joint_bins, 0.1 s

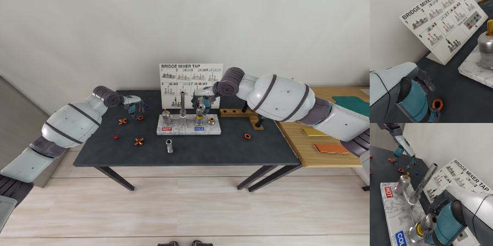R joints 90 48 -72 111 59 -60 24, 715 -88 929, 2 1 -100, 77 63 2, 39, tips 21 27 153, 33 87 155, 9 87 154. L joints 58 49 -35 99 50 -62 10, 773 303 835, 3 -1 -100, -94 35 -3, 46, tips 21 -24 153, 34 -91 155, 9 -91 154. Torso joints 459. Base. Head 0 50. Camera 204 0 1413, 64 0 -77, 0 -100 0

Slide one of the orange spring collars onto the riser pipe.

127 128 128 127 127 129 128 52 128 128 128 128 128 128 128 128 128 128 128 128 128 128 128 128 99 128 128 128 128 128 128 128 128 128 128 128 128 128 128 128
